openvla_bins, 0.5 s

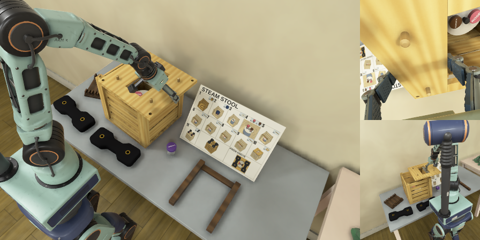R -59 -110 1066, 26 30 92, -76 -53 39, 105. Base. Camera 1116, 6 -63 -78

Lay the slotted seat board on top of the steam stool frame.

99 82 182 129 126 126 175 128 128 128
